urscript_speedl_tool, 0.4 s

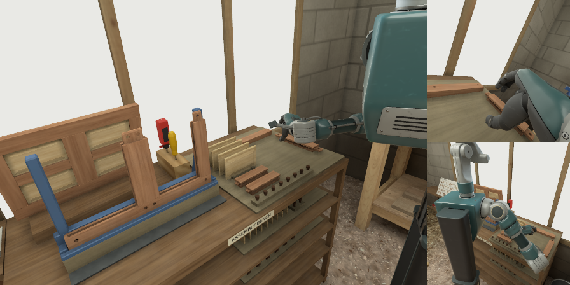R 257 428 964, -15 77 62, 23 -59 78, 59, tips 15 9 125, 23 84 126, 7 84 125, -10 40 66, -22 39 59. Base. Camera 567, -3 43 90, 100 8 0

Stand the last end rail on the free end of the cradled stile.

speedl(in_tool([-0.142, 0.110, 0.131, 0.39, -0.02, 1.04]), a=5)
rq_move(97)
set_thumb([0.000, 0.000, 0.000])
set_index([0.000, 0.000, 0.000])
set_middle([0.000, 0.000, 0.000])
set_ring([0.000, 0.000, 0.000])
set_little([0.000, 0.000, 0.000])
set_base([0.000, 0.000, 0.000])
